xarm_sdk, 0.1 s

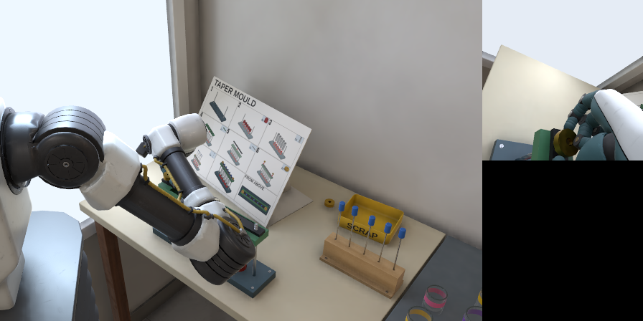R 412 -331 950, -1 -1 -100, 94 33 -1, 17, tips 17 24 107, 17 70 108, 6 43 74, -10 40 66, -22 40 59. Base. Camera -649 -319 1729, 81 -15 -56, -17 -98 1
arm.set_servo_cartesian([411.9, -330.7, 949.7, -179.5, 0.5, 109.4])
arm.set_gripper_position(151)
arm.move_thumb(16.6, 24.5, 106.6)
arm.move_index(17.4, 69.9, 107.8)
arm.move_middle(6.4, 43.2, 73.7)
arm.move_ring(-10.4, 40.3, 65.7)
arm.move_little(-21.8, 39.6, 58.8)
base.move(0.0, 0.0, 0.0)

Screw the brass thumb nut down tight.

arm.set_servo_cartesian([413.1, -330.3, 951.3, -179.6, 0.0, 135.8])
arm.set_gripper_position(152)
arm.move_thumb(16.5, 24.5, 106.6)
arm.move_index(17.4, 70.0, 107.8)
arm.move_ring(-10.4, 40.7, 65.2)
arm.move_little(-21.6, 39.6, 58.9)
base.move(0.1, 0.1, 0.0)
